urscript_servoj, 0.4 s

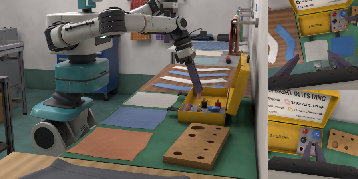R joints 105 29 -102 90 -95 75 -118, 583 -127 930, 35 0 -94, 1 -100 0, 17. L joints 113 35 -79 97 -67 111 -112, 413 155 1092, 0 0 -100, 0 -100 0, 128. Torso joints 302. Base. Camera 740 -1544 1265, -28 93 -23, 96 28 -1
servoj([1.8246, 0.5042, -1.7797, 1.5687, -1.6616, 1.3128, -2.0629]) # right
rq_move(221) # right
servoj([1.9748, 0.6159, -1.3701, 1.6895, -1.1662, 1.9447, -1.9551]) # left
rq_move(0) # left
set_torso([0.302])
set_base([0.000, 0.000, 0.0000])

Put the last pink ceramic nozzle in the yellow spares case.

servoj([1.8281, 0.3908, -1.7891, 1.6487, -1.6783, 1.3219, -1.8684]) # right
rq_move(232) # right
servoj([1.9726, 0.6167, -1.3710, 1.6925, -1.1681, 1.9418, -1.9540]) # left
set_torso([0.303])
set_base([0.000, 0.000, -0.0003])
